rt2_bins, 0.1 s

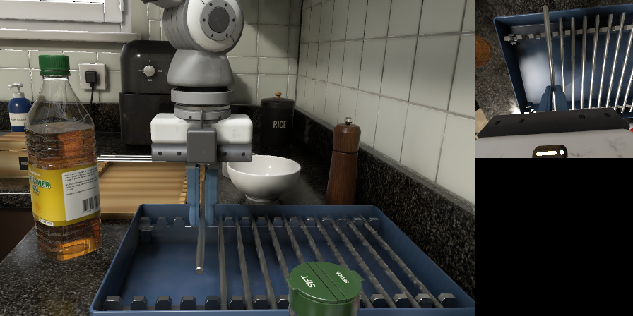R 552 224 1005, 1 0 -100, 100 -3 1, 7. Base. Camera 548 -226 1199, 10 96 -26, 100 -9 3

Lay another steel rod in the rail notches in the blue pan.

0 128 128 117 128 128 128 255 128 128 128
